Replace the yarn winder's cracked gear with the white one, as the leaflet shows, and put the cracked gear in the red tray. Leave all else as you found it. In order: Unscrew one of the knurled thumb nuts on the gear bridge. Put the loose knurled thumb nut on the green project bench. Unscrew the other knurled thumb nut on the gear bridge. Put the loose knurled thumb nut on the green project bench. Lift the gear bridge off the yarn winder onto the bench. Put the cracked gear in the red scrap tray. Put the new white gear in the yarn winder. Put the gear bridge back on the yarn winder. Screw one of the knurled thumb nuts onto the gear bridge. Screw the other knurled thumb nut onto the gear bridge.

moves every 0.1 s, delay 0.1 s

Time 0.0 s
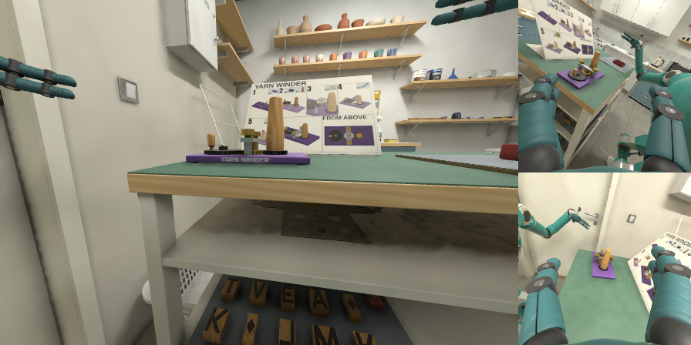C511 R570451315404507527524470592126t500425646i512574647m488574647e621508256 L421471311596506528529467410126t500575645i512426647m488426647e371521243

hold
R498500499496501500500
R495501498491503501500
R491502497484506501500
R488502495478508501500
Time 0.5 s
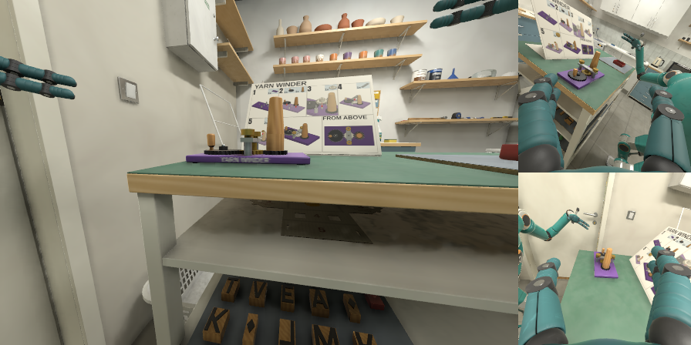C511 R568452315405509530528483594126t500425646i512574647m488574647e623507253 L421471311596506528529467410126t500575645i512426647m488426647e371521243

R486502494474510502500
R485502495473511502500
R484502495472511502500
R484502495471510502500
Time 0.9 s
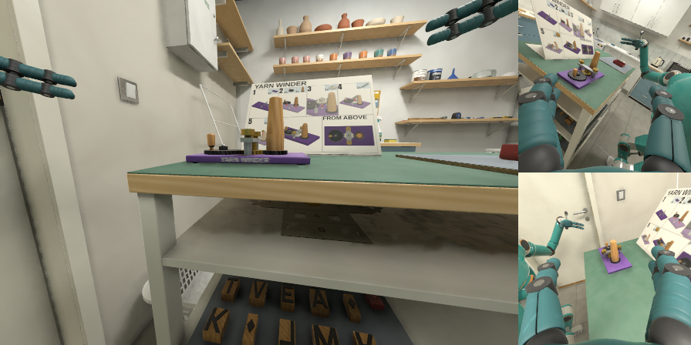C511 R562453313409519538541516590126t500425646i512574647m488574647e628501247 L421471311596506528529467410126t500575645i512426647m488426647e371521243

R486502495473509502500
R488502496477508502500
R491501497484506502500
R496500498493503501500
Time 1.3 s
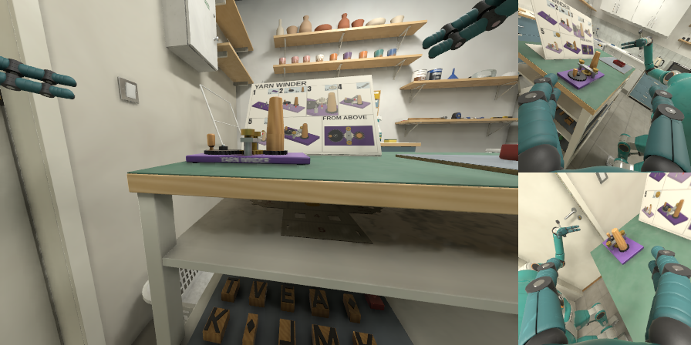C511 R556454311414531540551550570126t500425646i512574647m488574647e633488241 L421471311596506528529467410126t500575645i512426647m488426647e371521243

hold
hold
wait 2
R499501500499500500500
R498501500497500501500
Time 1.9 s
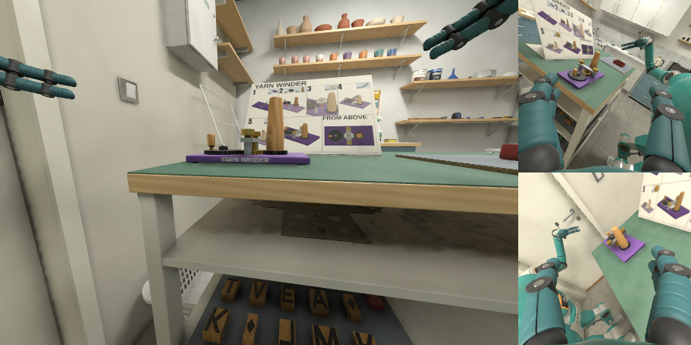C511 R556454311414532540551551569126t500425646i512574647m488574647e634487241 L421471311596506528529467410126t500575645i512426647m488426647e371521243

R496501500496501502500e499499503
R495501500494501502500e498501506
R493501500492501502500e498500508
R491502500490501502500e498499509
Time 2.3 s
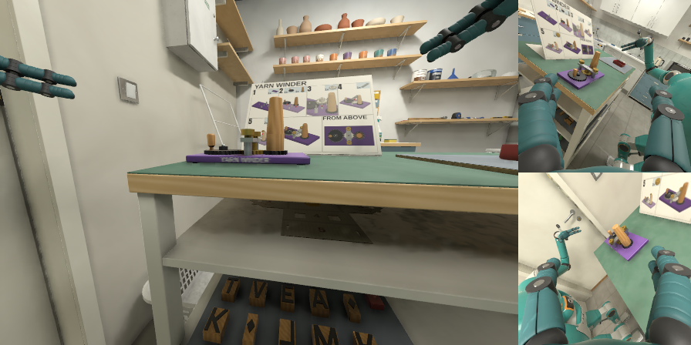C511 R554455311414533539550557565126t500425646i512574647m488574647e633487242 L421471311596506528529467410126t500575645i512426647m488426647e371521243

R489502499488501503500e497500511
R488502498487502503500e496500512
R487502499485502503500e497500512
R486503499483503503500e496498514
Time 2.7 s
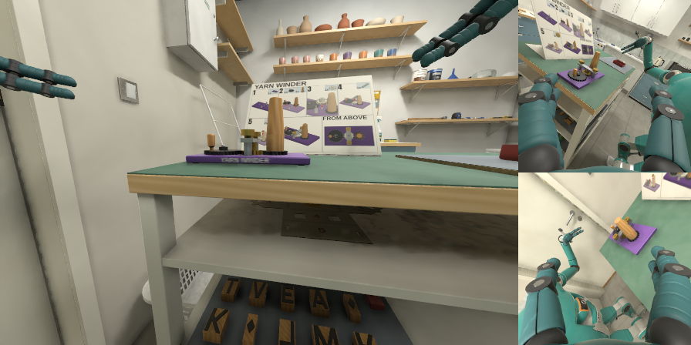C511 R549456310413536534549570552126t500425646i512574647m488574647e632487246 L421471311596506528529467410126t500575645i512426647m488426647e371521243

R485503498482503503500e494498517
R483502497481504502500e494497518
R482502497480505501500e494495518
R481503496479505501500e492494520
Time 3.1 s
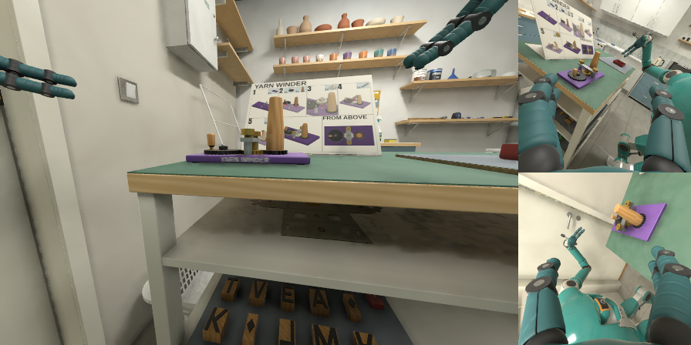C511 R542457310413541528548583528126t500425646i512574647m488574647e630486253 L421471311596506528529467410126t500575645i512426647m488426647e371521243

R480503495478506501500e492493519
R480503495478507500500e491491520
R480502495477508499500e491489520
R481502494477509498500e490489521
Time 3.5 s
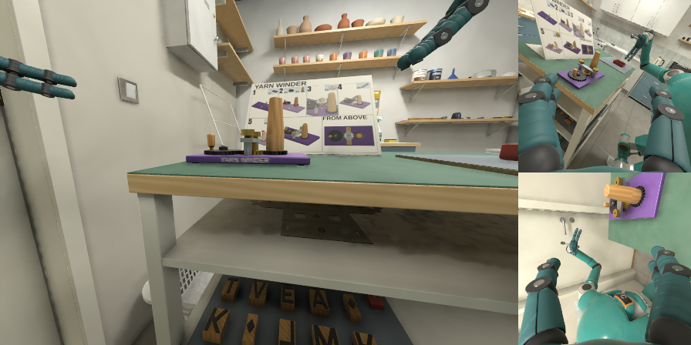C511 R533459307416550521549587490126t500425646i512574647m488574647e626482264 L421471311596507528529467410126t500575645i512426647m488426647e371521243

R481502494477511497500e490487520
R481503494478512496500e490486519
R481503493478513496500e489483518
R482503493479515495500e489481517
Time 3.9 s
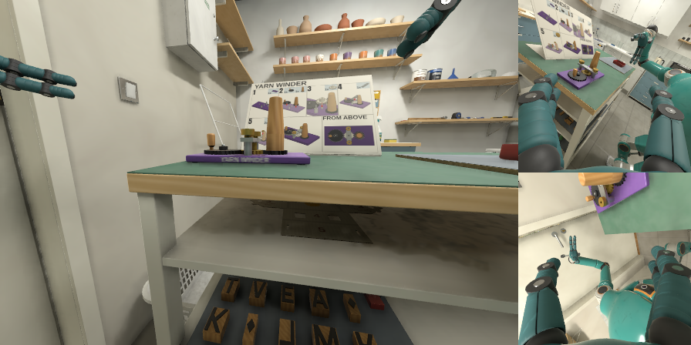C511 R526460305421559517548577458126t500425646i512574647m488574647e622477271 L421471311596506528529467410126t500575645i512426647m488426647e371521243

R483503493480517495500e489479515
R485503493481517494500e488479515
R486502493482518494500e488478514
R488502494484520494500e488477512
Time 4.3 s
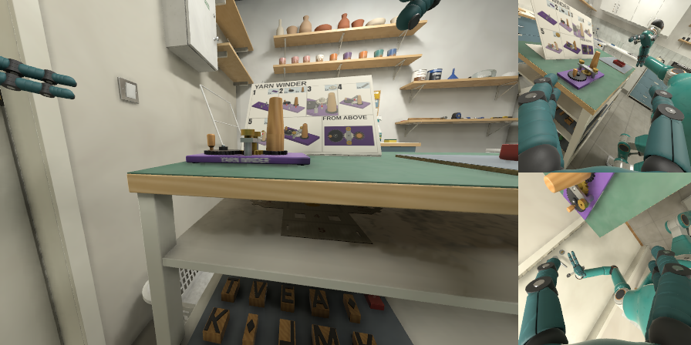C511 R519462302430570516539556427126t500425646i512574647m488574647e617468278 L421471311596506528529467410126t500575645i512426647m488426647e371521243

R489502494485521494500
R491503495486522495500
R493502496488522495500
R494501496490522495500e489475505
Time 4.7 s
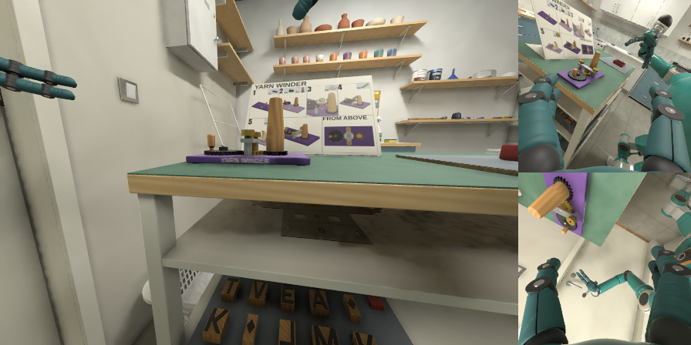C511 R515463300442579520516536408126t500425646i512574647m488574647e612459283 L421472311596506528529467410126t500575645i512426647m488426647e371521243

R495501496492522496500e491475502
R496501497493522497500e492476500
R498500498494522497500e490479502
R499500499496521498500e490479500
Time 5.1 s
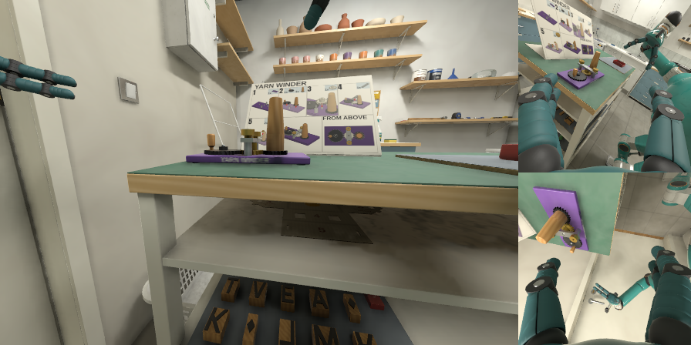C511 R513463298454585527487524404126t500425646i512574647m488574647e607448284 L421471311596506528529467410126t500575645i512426647m488426647e371521243

R499499499497520498500
R500499499498519499500e492481498
R501499500498518500500
R501498500499516500500e493483496
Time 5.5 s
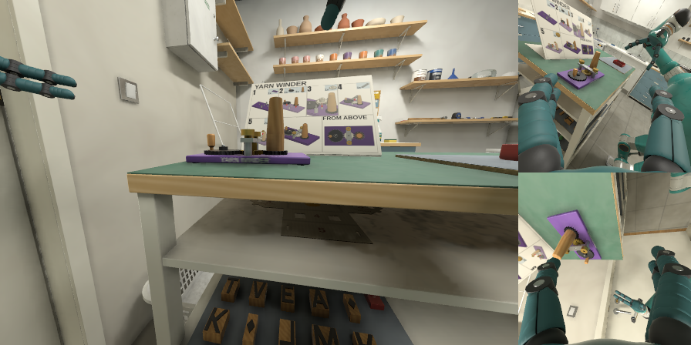C511 R513463298465587535460520411126t500425646i512574647m488574647e603439284 L421471311596506528529467410126t500575645i512426647m488426647e371521243

R501498500500514500500
R501498500500513500500e495487497
R501499501500511500500
R501499501501509501500
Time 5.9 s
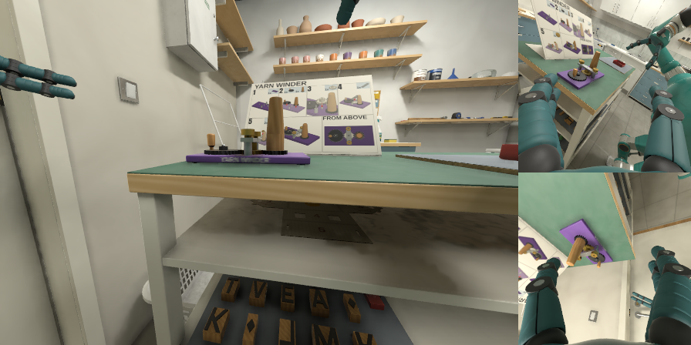C511 R514462299474587542440519422126t500425646i512574647m488574647e600432283 L421471311596506528529467410126t500575645i512426647m488426647e371521243

R501499500501507501500e498492496
R501499500500504500500
R501499500500502500500
R500500500
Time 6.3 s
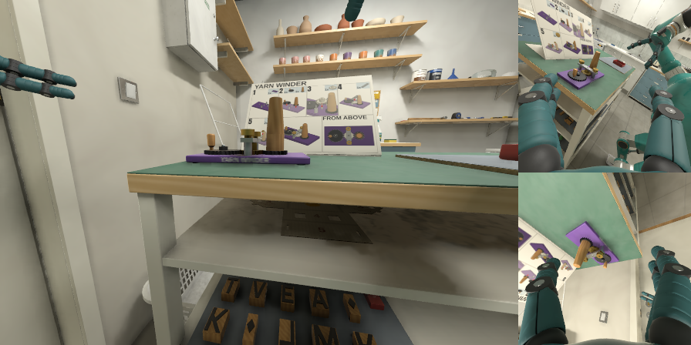C511 R514462299476587544435519427126t500425646i512574647m488574647e599430282 L421471311596506528529467410126t500575645i512426647m488426647e371521243

hold
hold
B501500501
B510500505
B525499514
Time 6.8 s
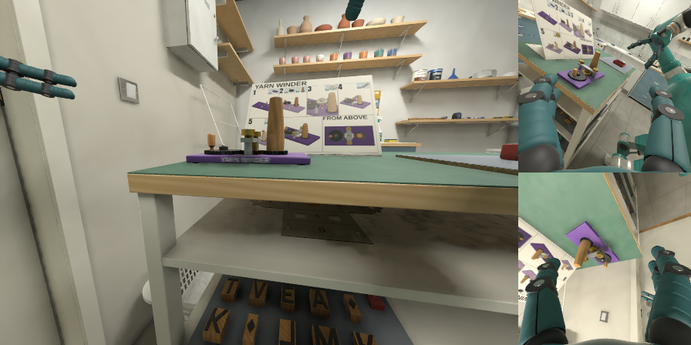C510 R514462299476587544435520427126t500425646i512574647m488574647e600430282 L421471311596506528529467410126t500575645i512426647m488426647e371521243

B539499522
B546499526
B543499524
B531499517
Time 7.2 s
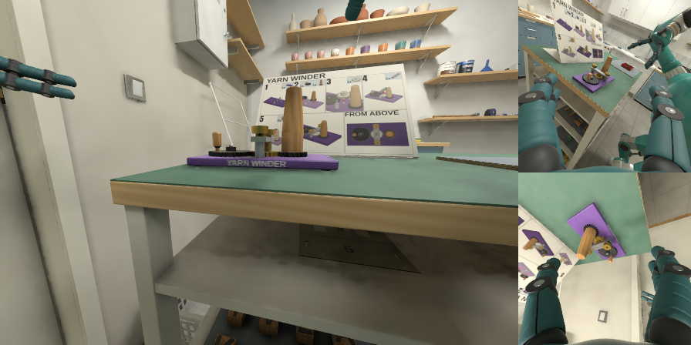C511 R514462299476587544435519427126t500425646i512574647m488574647e599430281 L421472311596507528529467410126t500575645i512426647m488426647e371521242

B514499508
hold
hold
hold
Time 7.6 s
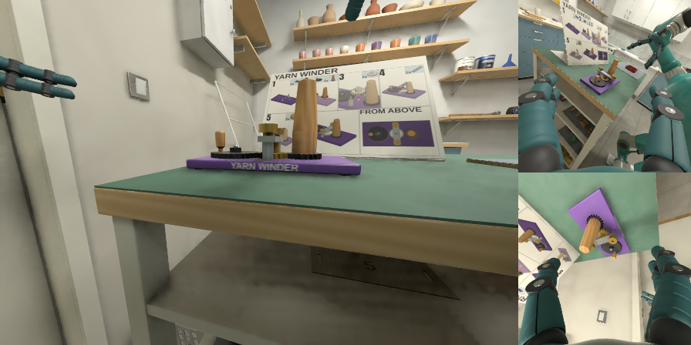C511 R514462299476587544435519427126t500425646i512574647m488574647e599430282 L421471311596506528528467410126t500575645i512426647m488426647e371521243

hold
hold
hold
hold
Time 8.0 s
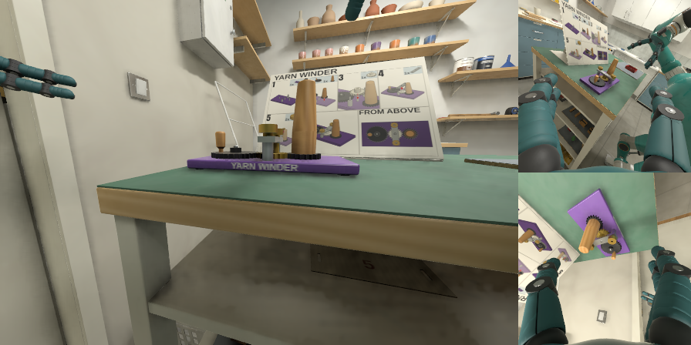C511 R514462299476587544435519427126t500425646i512574647m488574647e599430282 L421471311596506528529467410126t500575645i512426647m488426647e371521243

hold
R496502504497500498500t500503500i500497500m500497500
R492504508493500496500t500512500i500489500m500489500
R488506512490500494500i500488500m500488500
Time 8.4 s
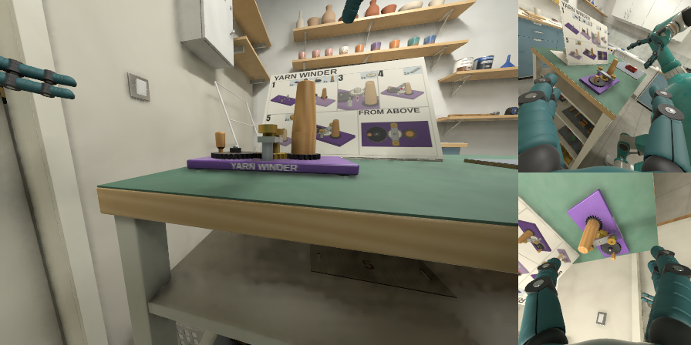C511 R513463300478588541435518426126t500427646i512571647m488571647e598430283 L421471311596506528529467410126t500575645i512426647m488426647e371521243

R486508514488500493500t500510499i500489499m500489499
R484509516486500493500t500507499i500490499m500490499
R483509517486500492500t500506500i500489500m500489500
R483509516486500492500t500506500i500488500m500488500
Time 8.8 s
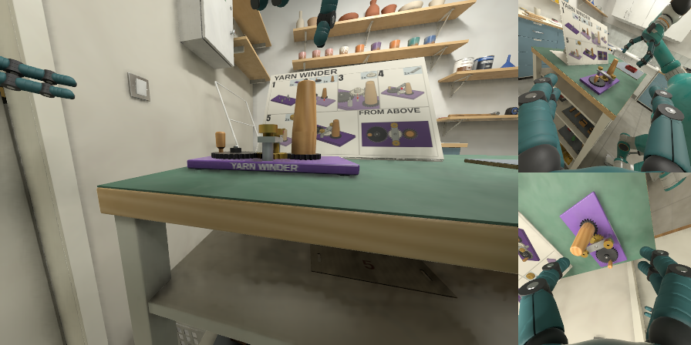C511 R506467307489597521437509423095t500442645i512554646m488554646e584431292 L421471311596507528529467410126t500575645i512426647m488426647e371521243

R485509514486500492500t500506500i500487500m500487500
R488511513487500493500t500508500i500488500m500488500
R490513510490500494500t500508500i500488500m500488500e478500506
R492520508494500496500t500509500i500488500m500488500e488498502
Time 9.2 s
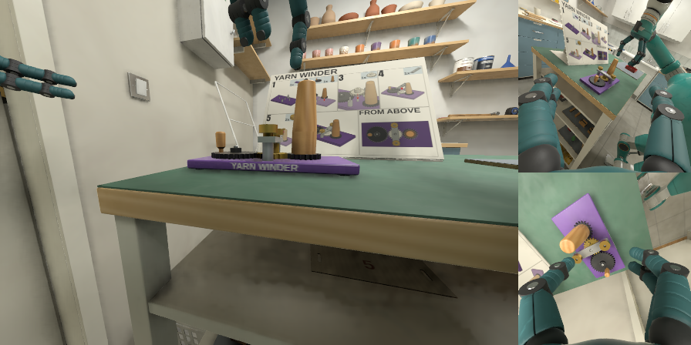C511 R501471311498600503437501422075t500449646i512541647m488541647e574433297 L421471311596507528529467410126t500575645i512426647m488426647e371521243

R494525505t500509500i500488500m500488500e496504503
R497525503t500509500i500488500m500488500
R499520501t500510500i500495500m500495500
R500512500t500512500i500495500m500495500
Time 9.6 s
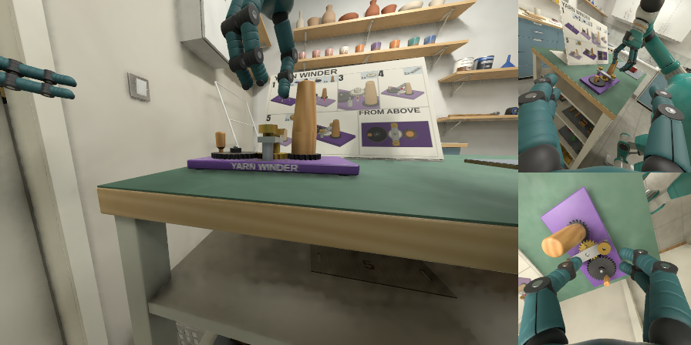C511 R499481313501600499437500422050t500460646i512527647m488527647e571435299 L421471311596506528529467410126t500575645i512426647m488426647e371521243

R500505500t500512500i500496500m500496500
R500502500i500499500m500499500
Rt500509498i500491498m500491498
Rt500503500i500499500m500499500
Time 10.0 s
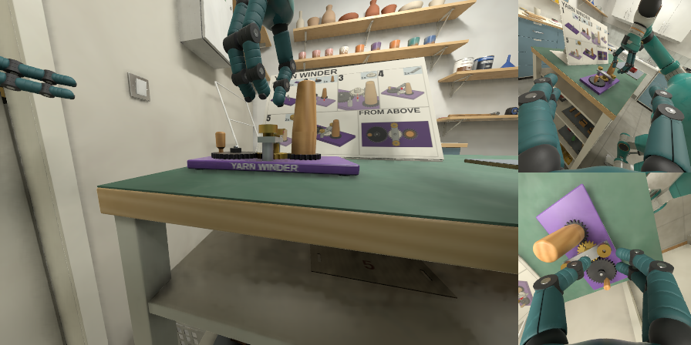C511 R499483313500600500437500422034t500472646i512524647m488524647e571436299 L421471311596506528529467410126t500575645i512426647m488426647e371521243

Rt500508498i500494499m500494499
Rt500501501i500503501m500503501
hold
hold
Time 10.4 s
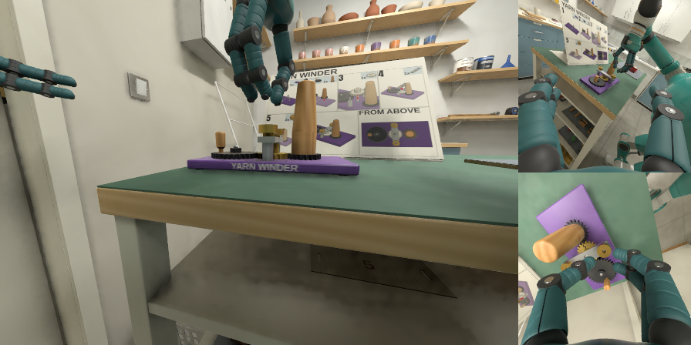C511 R499483313500600500437500422026t500478645i512521646m488521646e571436299 L421471311596506528529467410126t500575645i512426647m488426647e371521243

R501509500i500501500m500501500
R501518501
R501519501
R500516500
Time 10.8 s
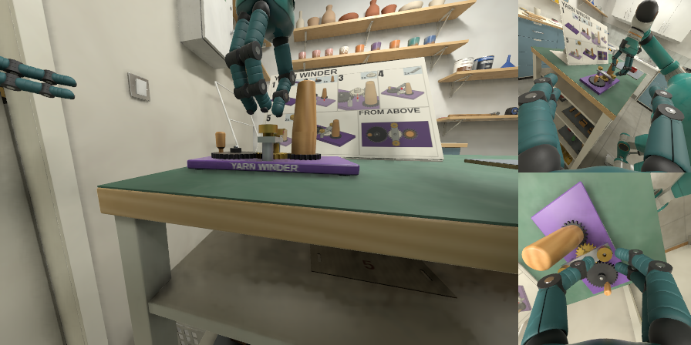C511 R499488313500600500437500422029t500476646i512522646m488522646e572438300 L421471311596506528529467410126t500575645i512426647m488426647e371521243

R500513500
R500510500
R500506500
hold
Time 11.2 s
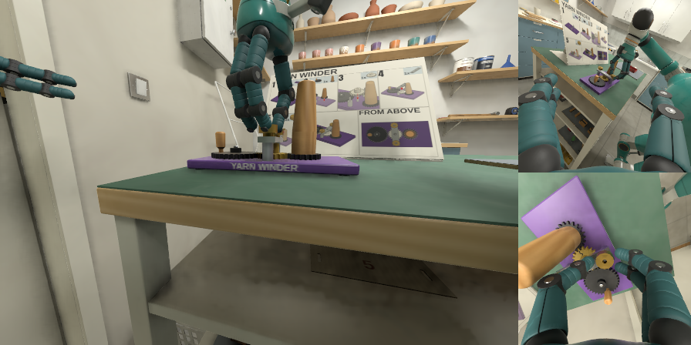C511 R499493313500600500437500422029t500476646i512522646m488522646e572441301 L421471311596506528529467410126t500575645i512426647m488426647e371521243

hold
hold
R500500500500501500500t500505500i500495500m500495500
hold
Rt500505500
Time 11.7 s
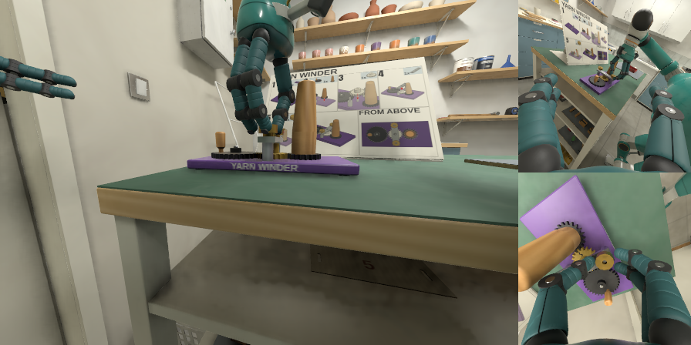C511 R500493313500600500437500423023t500479646i512519646m488519646e572441301 L421471311596506528529467410126t500575645i512426647m488426647e371521243

R500500500500496500500t500501499i500499500m500499500
R499500500500476500500t500506498i500497499m500497499
R499500500499456500500t500512495i500493497m500492497
R499500500499446500500t500518493i500488496m500488496
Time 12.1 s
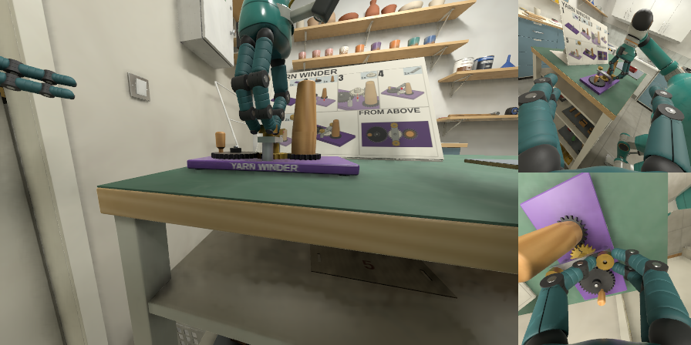C511 R500493314500600500457500410020t500480645i512517646m488517646e572442301 L421471311596506528529467410126t500575645i512426647m488426647e371521243

R499500499500443500500
R499499499500443500500i500489496m500488496
R500499499499444500500m500489496e500507502
R500499499499443500500
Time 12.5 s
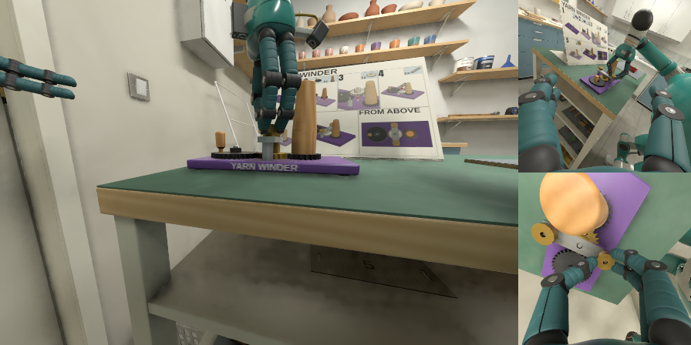C511 R499493314500600500537500407017t500482645i512516646m488516646e572447303 L421471311596506528529467410126t500575645i512426647m488426647e371521243

R500500499500443500500t500513495i500492497m500492497
R500500499500444500500t500504498i500497499m500497499e500504501
R500499499500452499500t500499500i500501500m500501500e499495499
R500499499500490499500t500498500i500502500m500502500
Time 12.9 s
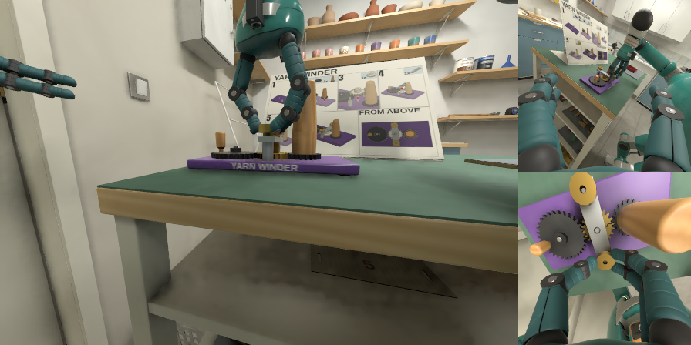C511 R499493314500600500593500464018t500481645i512516646m488516646e572450303 L421471311596506528529467410126t500575645i512426647m488426647e371521243

R500500499500532500500t500498500i500503500m500503500e501490497
R500500500500552501500i500502500
R501500500501556500500
R501500501501557500500
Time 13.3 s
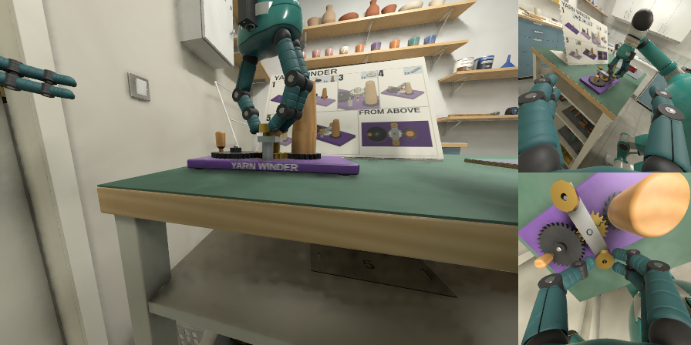C511 R499493313500600500569500428024t500478645i512519646m488519646e572446302 L421471311596506528529467410126t500575645i512426647m488426647e371521243

R500500500500556500500i500501500m500501500e501488496
R500500500500556501500
R500500500501557500500t500504501i500497501m500497501
R500500500501557500500
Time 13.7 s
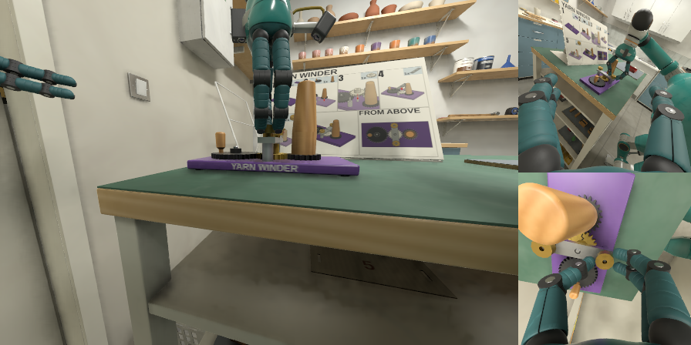C511 R499493313500600500483500402024t500478645i512519646m488520646e572440300 L421471311596506528529467410126t500575645i512426647m488426647e371521243

R500500500500549500500t500499500i500496500m500496500
R500500500500510500500t500503498i500499499m500499499
R500500500500468500500t500510496i500496498m500495498e502504501
R500500500499447500500t500517493i500491496m500491496
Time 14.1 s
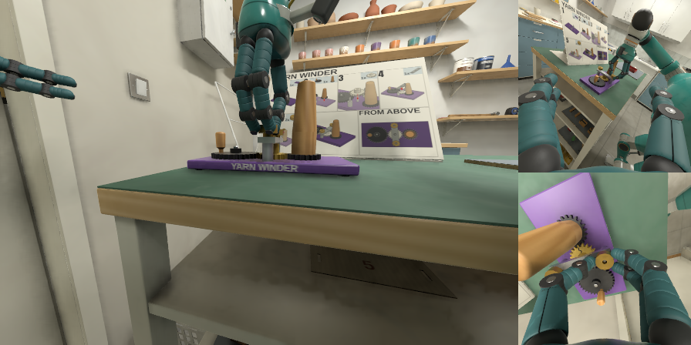C511 R499493314500600500457500410021t500479645i512517646m488517646e572439300 L421471311596506528529467410126t500575645i512426647m488426647e371521243

R500499500499444500500t500517493i500489496m500489496
R500499499500443500500t500516494i500489496m500489496
R500499499500444500500
R500499499499443500500
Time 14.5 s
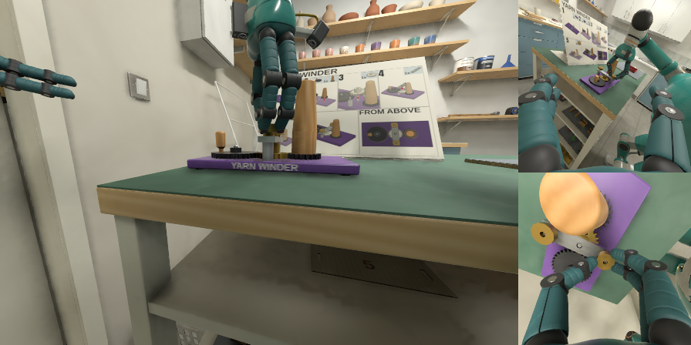C511 R499493314500600500537500407017t500482645i512516646m488516646e572443301 L421471311596506528529467410126t500575645i512426647m488426647e371521243

R500499499499443500500t500512495i500492497m500492497e499506502
R500500499500444500500t500504499i500497499m500497499
R500499499500451500500t500499500i500501500m500501500
R500499500500490500500t500498500i500502500m500502500
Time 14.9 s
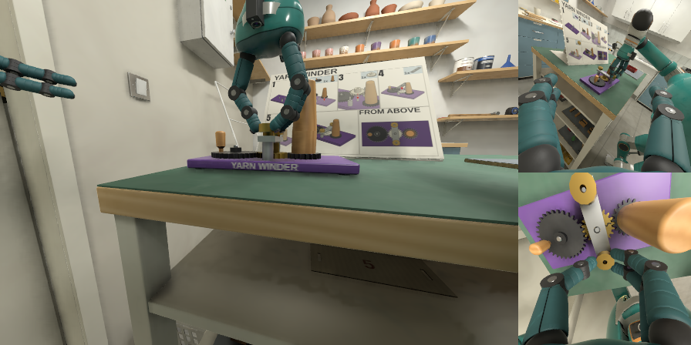C511 R499493314500600500593500465018t500481645i512516646m488516646e572447303 L421471311596506528529467410126t500575645i512426647m488426647e371521243

R500500500500532500500i500502500m500502500
R501500500501553500500
R501500500501556500500
R500500500500557500500
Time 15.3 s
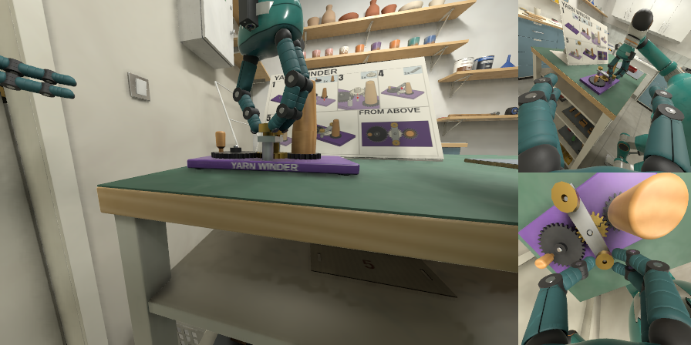C511 R499493314500600500570500428023t500479645i512518646m488518646e572446302 L421471311596506528529467410126t500575645i512426647m488426647e371521243

R500500500500557500500e499487496
R500500500500556500500t500500499
R500500500501556500500t500504500i500497501m500497501
R500500500501557500500t500500501i500501500m500501500
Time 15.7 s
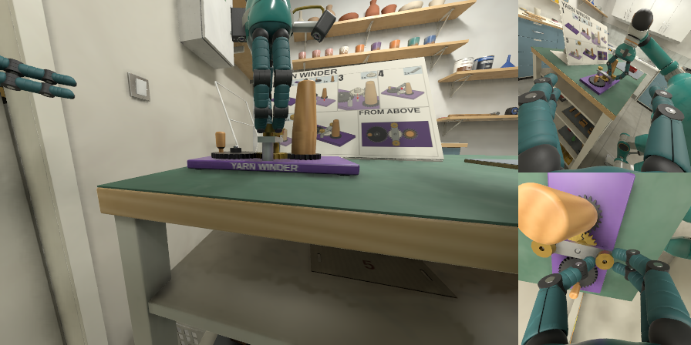C511 R499493313500600500493500400023t500478645i512519646m488518646e572441301 L421471311596506528529467410126t500575645i512426647m488426647e371521243

R500500500500549500500t500504499i500498499m500498499
R500500500500510500500t500510496i500494497m500493497
R500500500500468500500t500517493i500489496m500489496
R500500499499447500500t500515494e501508503
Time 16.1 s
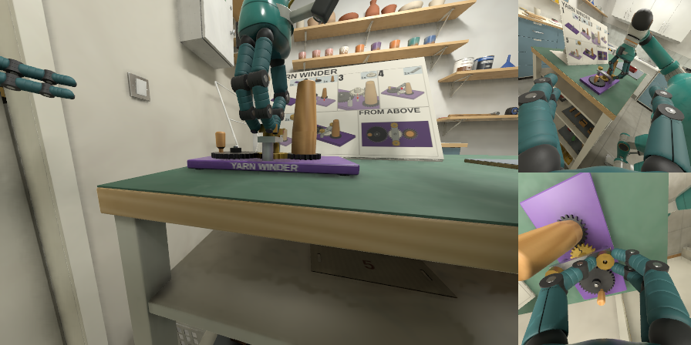C511 R499493314500600500465500406018t500481645i512517645m488516645e572440300 L421471311596506528529467410126t500575645i512426647m488426647e371521243

R500499499499443500500i500490497m500491497
R500499499499443500500t500515494i500489497m500490497
R500499499500443500500
R501499499500443500500
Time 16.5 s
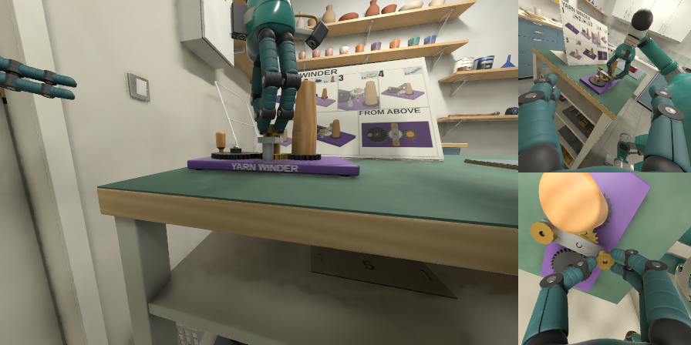C511 R499493314500600499537500407017t500481645i512516646m488515645e572443301 L421472311596506528529467410126t500575645i512426647m488426647e371521243

R501500500500443500500t500511496i500492497m500493497
R500500500499444500500t500504499i500497499m500498499
R500499500500448499500t500499500i500501500m500501500e498506502
R501500500500467500500t500498500i500502500m500502500
